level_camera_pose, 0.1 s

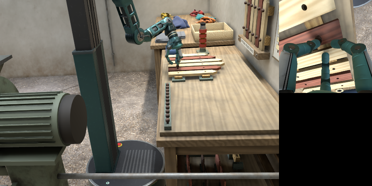R 179 540 1607, 0 100 0, -57 0 82, 27, tips 0 -22 152, 19 11 152, -19 11 152. Base. Camera 1401, -4 42 91, 100 9 0
R545635652500600500443500582027t500500500i500500500m500500500 B500500500

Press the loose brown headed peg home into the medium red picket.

R545639652500600500443500582028
